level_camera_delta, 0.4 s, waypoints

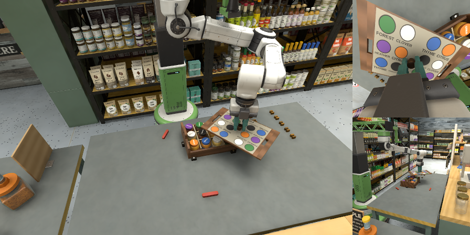R 218 541 542, 1 100 0, -98 1 20, 21. Base. Camera 689, -4 66 75, 100 7 0

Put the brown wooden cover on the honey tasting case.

R448500528500447500479
